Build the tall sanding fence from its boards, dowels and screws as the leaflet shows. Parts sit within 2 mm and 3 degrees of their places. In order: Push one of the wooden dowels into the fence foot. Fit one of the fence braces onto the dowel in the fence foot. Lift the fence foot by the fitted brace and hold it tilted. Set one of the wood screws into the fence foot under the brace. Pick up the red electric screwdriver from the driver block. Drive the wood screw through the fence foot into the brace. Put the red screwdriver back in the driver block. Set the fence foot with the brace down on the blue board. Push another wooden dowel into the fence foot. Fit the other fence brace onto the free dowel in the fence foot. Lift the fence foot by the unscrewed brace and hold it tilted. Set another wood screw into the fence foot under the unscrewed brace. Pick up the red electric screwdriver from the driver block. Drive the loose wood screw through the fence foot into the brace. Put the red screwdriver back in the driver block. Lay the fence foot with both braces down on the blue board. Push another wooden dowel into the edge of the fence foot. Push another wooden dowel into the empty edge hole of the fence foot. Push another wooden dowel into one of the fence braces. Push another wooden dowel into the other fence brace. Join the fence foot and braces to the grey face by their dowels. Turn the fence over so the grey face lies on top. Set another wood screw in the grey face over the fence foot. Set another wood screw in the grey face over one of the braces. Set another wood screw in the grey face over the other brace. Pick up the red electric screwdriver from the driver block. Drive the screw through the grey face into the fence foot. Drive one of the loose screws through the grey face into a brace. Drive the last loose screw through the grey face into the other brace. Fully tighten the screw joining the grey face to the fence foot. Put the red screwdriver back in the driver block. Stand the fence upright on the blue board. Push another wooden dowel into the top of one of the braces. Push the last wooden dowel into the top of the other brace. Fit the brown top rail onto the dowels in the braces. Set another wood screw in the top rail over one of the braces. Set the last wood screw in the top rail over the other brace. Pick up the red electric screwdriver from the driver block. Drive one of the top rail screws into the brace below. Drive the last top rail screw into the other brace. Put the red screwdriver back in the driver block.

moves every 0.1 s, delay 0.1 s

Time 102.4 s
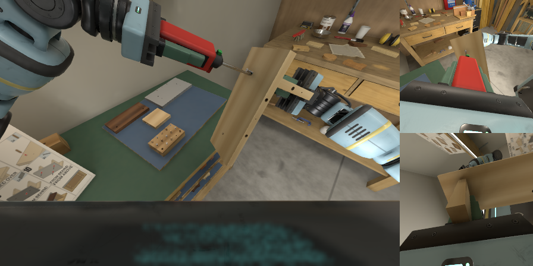C550 R542549331410458485466586462018e626577272 L499530328589541518512517402042e390550297 E500550

hold
L505503500
L506503500
hold
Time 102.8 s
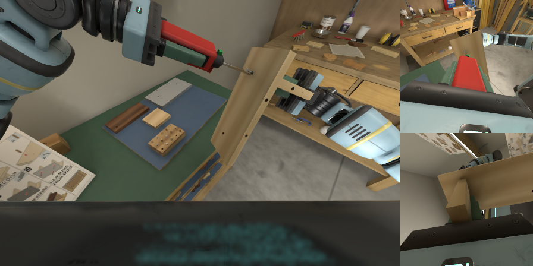C550 R542549332410458485466586462018e626577272 L499530328589541518512517402042e390550297 E500550

L506504500
hold
hold
hold
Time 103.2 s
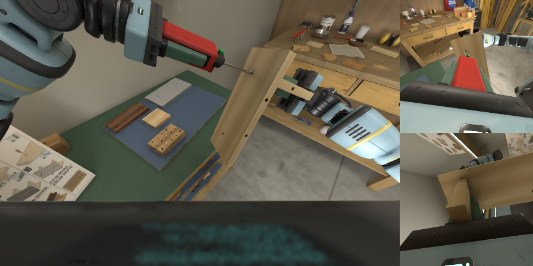C550 R542549332410458485466586462018e626578271 L500530328590540519513517402042e390550297 E500550

hold
hold
hold
L498499498
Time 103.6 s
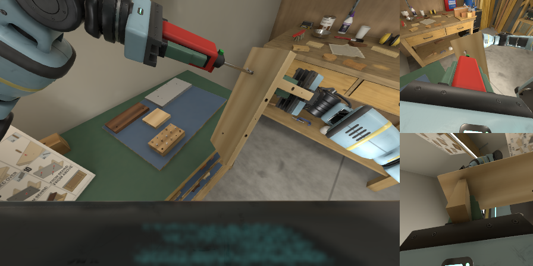C550 R542549331410458485466586462018e626578271 L500530328590540519513517402042e390550297 E500550

L491495497
L485492497
L482490498e489492493
L482488498
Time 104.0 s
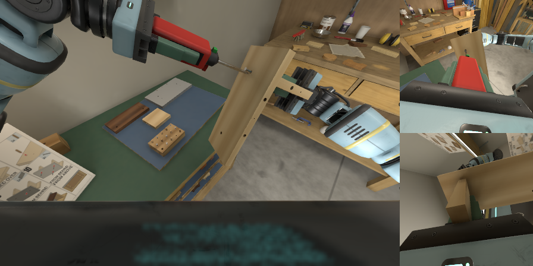C550 R540548331411458484466586462018e625578272 L496528327589542517511516402042e389549296 E500550

L484489498
L489492498
L495496499
hold
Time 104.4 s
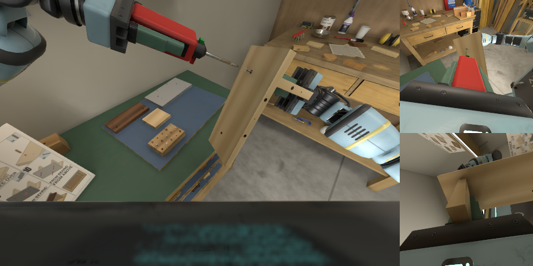C550 R541548331411458484466586462018e625578272 L490524326589541518512517402042e385547293 E500550

hold
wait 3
L505501500
L509503501501501501500
L510504502
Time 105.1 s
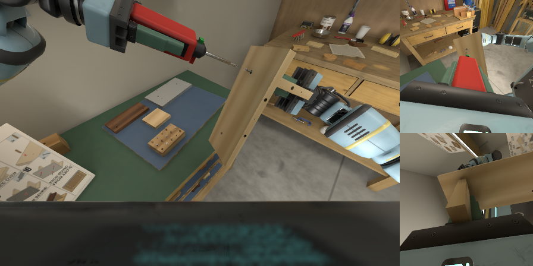C550 R541548331411458484466586462018e625578272 L490524326589541518512517402042e385547293 E500550

L507503501
L505502501
L505502500
L506502501
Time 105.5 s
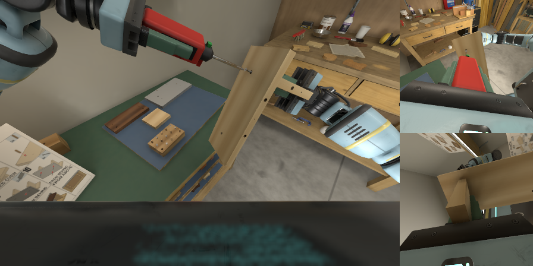C550 R541548331411458484466586462018e625578272 L494526327589542517511518402042e387547295 E500550

L508503501
L509504501
L510505500
L511506500
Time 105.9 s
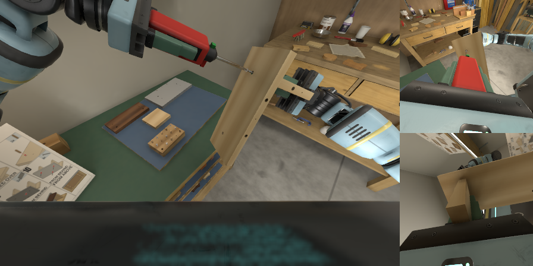C550 R542549331410458485466586462018e626577271 L496527328589542518511518402042e389548296 E500550

L511506500
L511506500
L510506500
L510505499
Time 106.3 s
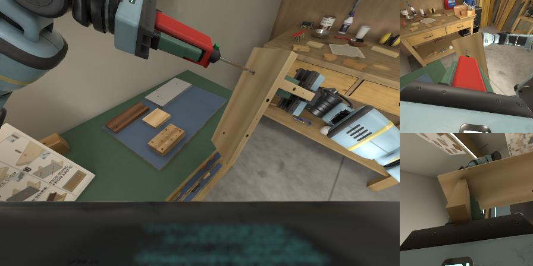C550 R543549332410458486466586462018e626577271 L497527328589542518512518402042e390548297 E500550

L510505499
hold
L510506499
L510506499
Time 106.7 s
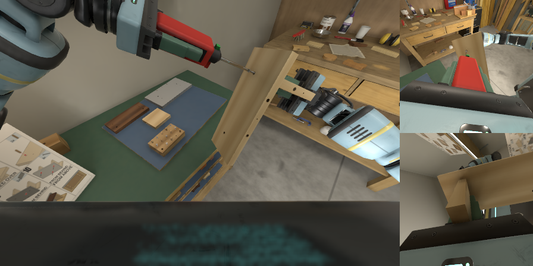C550 R543549332410458486466586462018e626577271 L498528328589542518512518402042e390547297 E500550

L510506499
L510506499
L510506499
L511506499
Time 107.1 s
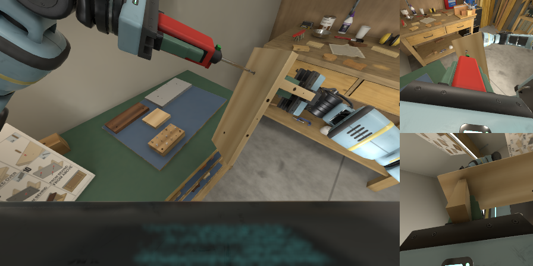C550 R543549332410458486466586462018e626577271 L498528328589542519512518402042e390548297 E500550

hold
L511506499
hold
hold
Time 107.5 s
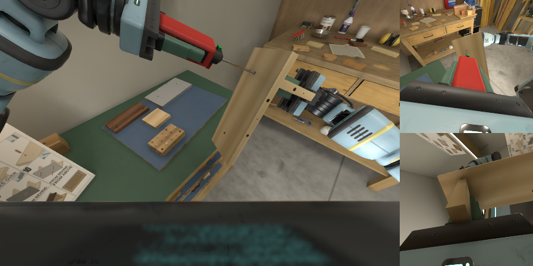C550 R543549332410458486466586462018e626577271 L499528329589542519512518402042e391548297 E500550

hold
L510505499
L510506499
L511506499
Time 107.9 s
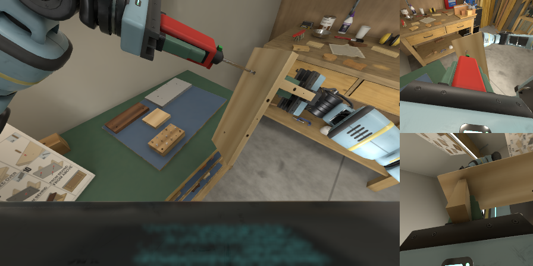C550 R543549332410458486466586463018e626577271 L499528329589543519512517402042e391548297 E500550

hold
L511506499
L511506499
L511506499
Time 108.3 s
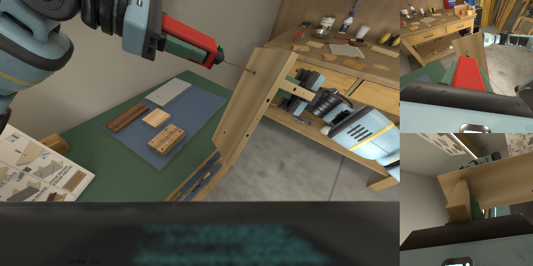C550 R543549332410458486466586463018e626577271 L500528329589543519512517402042e391548298 E500550

L511506499
L511506499
L511506499
L512507499
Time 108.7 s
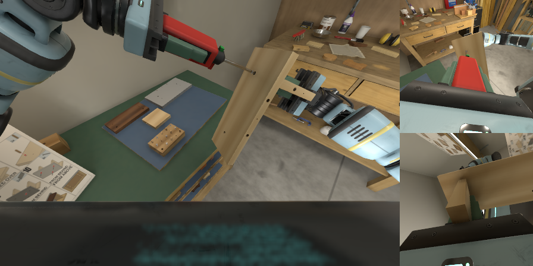C550 R543549332410458486466586463018e626577271 L500529329589543519512517402042e392548298 E500550

hold
L512507499
hold
L512506499
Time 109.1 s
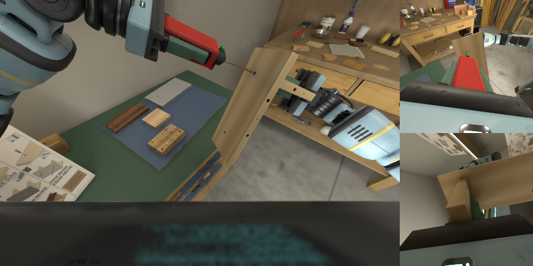C550 R543549332410458486466586463018e626577270 L500529329589543519512517402042e392548298 E500550

L512506499
L512507499
L512507499
L513507499
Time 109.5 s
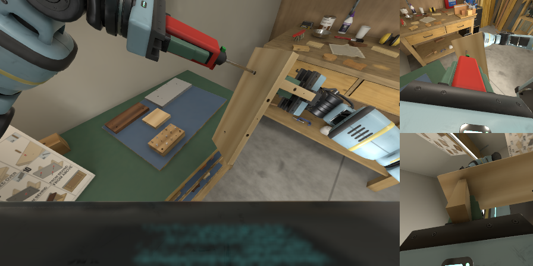C550 R543549332410458487465586463018e626577270 L501529329589543519512517402042e392548298 E500550

hold
L513507499
hold
L513507499
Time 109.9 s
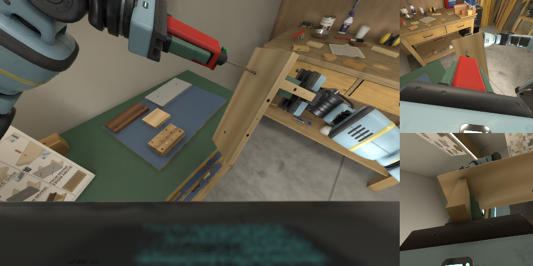C550 R544549332410458487465586463018e626577270 L501529329588543519512517402042e393548299 E500550

L513507499
L513507499
L513507499
L513507499
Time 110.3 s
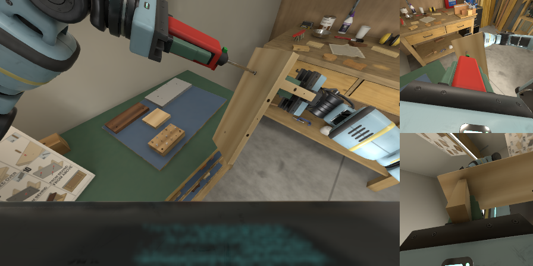C550 R544550332410458487465586463018e626577270 L502529329588543519512517402042e393548299 E500550

L514507499
hold
L514508499
hold
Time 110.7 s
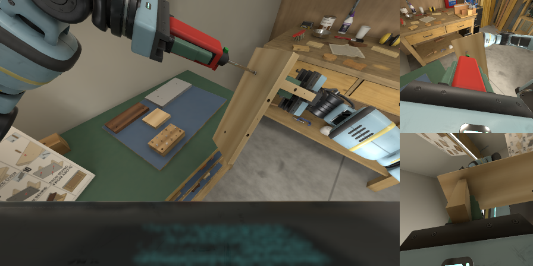C550 R544550332410458487465586463018e627577270 L502529330588543519513517402042e393548299 E500550

hold
hold
hold
hold
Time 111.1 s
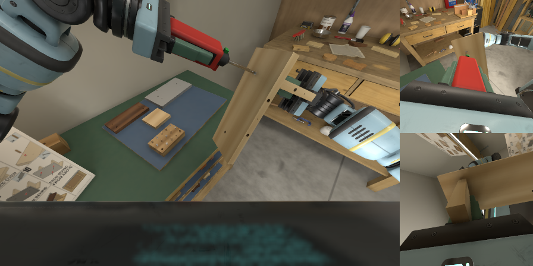C550 R544550332410458487465586463018e627577270 L502530330588543519513517402042e394548299 E500550

L502502496
L492497495e492499495
L483492494
L475490495
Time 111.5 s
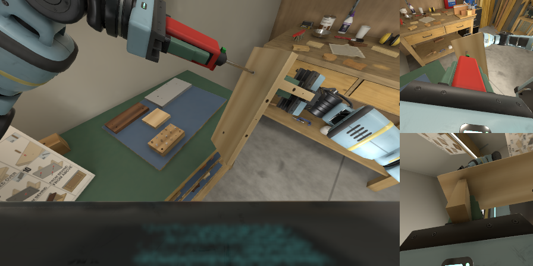C550 R542549331410458485466586463018e626578271 L500529329589542518512517402042e391548298 E500550

L465495498500500499500
L457502501
L456515506499499498500
L458526511499499497500
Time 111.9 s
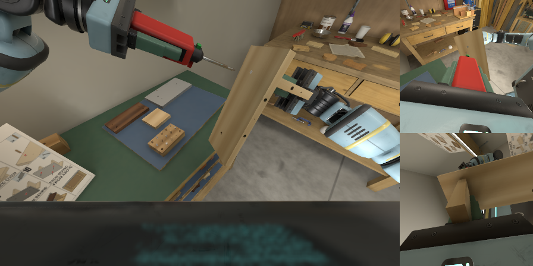C550 R540548331411458484466586462018e625578272 L486527328589541517511517402042e382550291 E500550

L460532513499500497500
L461532513499500497500e479519470
L461532513499499497500e481515470
L460532513499499497500e484513472
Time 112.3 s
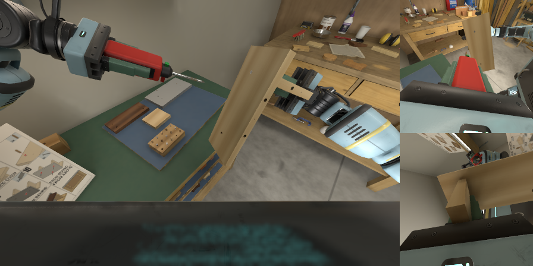C550 R541548331411458484466586462018e625578272 L469540332591538517512515402042e372560278 E500550

L459531512499500499500
L458530512500500502500
L455528510502501506500
L453526508504502509500
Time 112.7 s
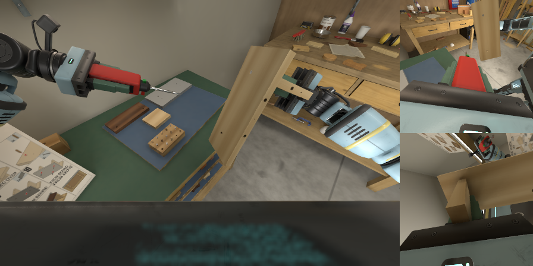C550 R541548331411458484466586462018e625578272 L451554338591537518513515402042e366564267 E500550

L450522505505504514500
L448519504506505518500
L446516503507507521500e495485497
L446515502507508522500
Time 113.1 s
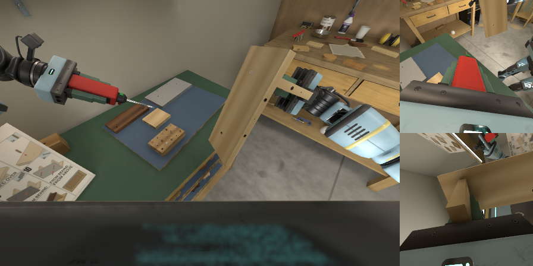C550 R541548331411458484466586462018e625578272 L429564340584552516504523403042e363563263 E500550

L445513501507509523500
L445513501506510523500
L445513501505511523500
L445513501504511522500
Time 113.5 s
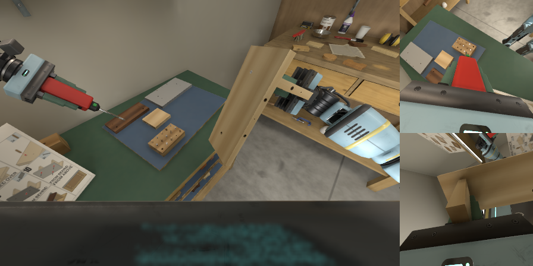C550 R541548331411458484466586462018e625578272 L406571341565575512482530406042e362557263 E500550

L444512501503512522500
L443511501503512523500
L443511502502512522500
L443510501501512521500e502490506
